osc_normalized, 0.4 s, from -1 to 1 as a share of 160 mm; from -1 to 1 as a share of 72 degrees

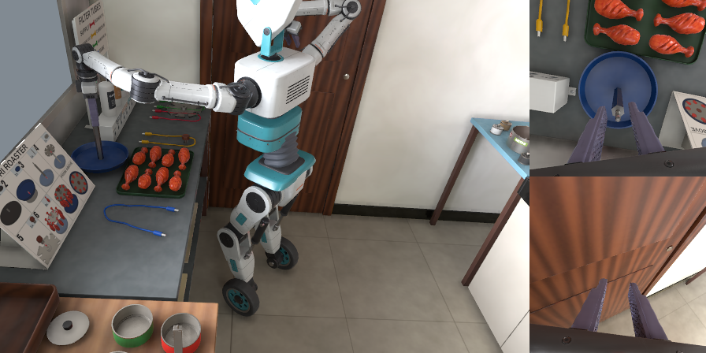R 219 -446 1199, 5 -70 -71, -100 -6 -1, 36. L 528 481 1014, 0 0 -100, -80 59 0, 36. Base. Camera -715 1309 1793, 41 -71 -58, -83 -55 10

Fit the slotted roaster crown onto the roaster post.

[0.000, 0.000, 0.000, 0.000, 0.000, 0.000, 0.44, 0.036, -0.296, 0.105, -0.053, -0.005, 0.088, 0.29, 0.000, 0.000, 0.000]
